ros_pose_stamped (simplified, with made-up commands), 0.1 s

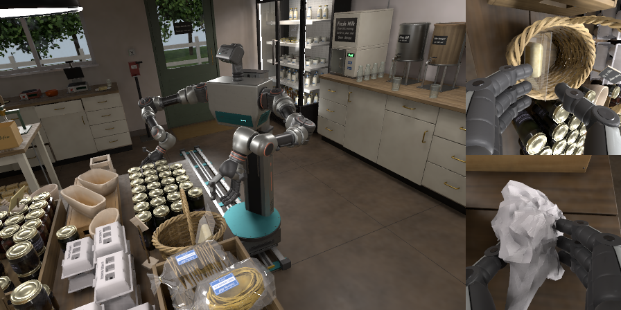R 559 -357 34, 66 -31 -69, -42 -91 0, 53, tips 0 -48 145, 23 23 147, 0 22 147, -23 24 147. L 785 389 239, 53 -21 -82, 66 -51 55, 28, tips 0 24 145, 23 -22 146, 0 -22 146, -23 -22 147. Base. Camera 1441 957 830, -72 -54 -44, -57 82 -8
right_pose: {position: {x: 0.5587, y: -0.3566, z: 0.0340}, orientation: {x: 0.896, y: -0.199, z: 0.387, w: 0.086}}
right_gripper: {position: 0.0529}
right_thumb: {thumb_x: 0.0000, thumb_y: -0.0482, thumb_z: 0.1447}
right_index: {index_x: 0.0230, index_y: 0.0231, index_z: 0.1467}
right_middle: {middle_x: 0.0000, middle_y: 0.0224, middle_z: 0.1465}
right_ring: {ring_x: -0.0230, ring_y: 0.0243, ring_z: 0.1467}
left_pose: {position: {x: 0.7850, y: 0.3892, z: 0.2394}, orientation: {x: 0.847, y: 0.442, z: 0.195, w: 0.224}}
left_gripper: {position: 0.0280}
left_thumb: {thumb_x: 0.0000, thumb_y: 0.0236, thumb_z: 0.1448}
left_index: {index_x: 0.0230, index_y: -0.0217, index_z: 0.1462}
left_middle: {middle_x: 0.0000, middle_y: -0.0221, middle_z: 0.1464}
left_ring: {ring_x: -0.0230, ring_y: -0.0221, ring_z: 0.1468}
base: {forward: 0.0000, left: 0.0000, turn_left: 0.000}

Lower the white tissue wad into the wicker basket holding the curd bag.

right_pose: {position: {x: 0.5580, y: -0.3559, z: 0.0375}, orientation: {x: 0.896, y: -0.199, z: 0.387, w: 0.086}}
right_gripper: {position: 0.0381}
right_thumb: {thumb_x: 0.0000, thumb_y: -0.0376, thumb_z: 0.1445}
right_index: {index_x: 0.0230, index_y: 0.0162, index_z: 0.1448}
right_middle: {middle_x: 0.0000, middle_y: 0.0178, middle_z: 0.1454}
right_ring: {ring_x: -0.0230, ring_y: 0.0184, ring_z: 0.1448}
left_pose: {position: {x: 0.7836, y: 0.3914, z: 0.2409}, orientation: {x: 0.847, y: 0.442, z: 0.195, w: 0.224}}
left_gripper: {position: 0.0287}
left_thumb: {thumb_x: 0.0000, thumb_y: 0.0239, thumb_z: 0.1445}
left_index: {index_x: 0.0230, index_y: -0.0218, index_z: 0.1462}
left_middle: {middle_x: 0.0000, middle_y: -0.0226, middle_z: 0.1463}
left_ring: {ring_x: -0.0230, ring_y: -0.0222, ring_z: 0.1467}
